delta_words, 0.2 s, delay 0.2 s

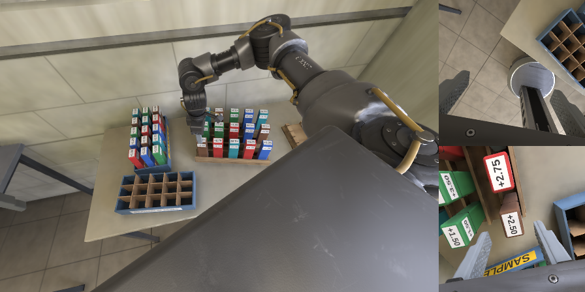R -81 596 441, 0 100 1, -6 1 -100, 58. L -488 381 56, 0 100 0, 82 0 57, 110. Base. Head -35 57. Camera 1618, 0 84 54, 100 0 0

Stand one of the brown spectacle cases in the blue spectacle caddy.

R left 2 down 39 tipaway 0 close 13 L right 0
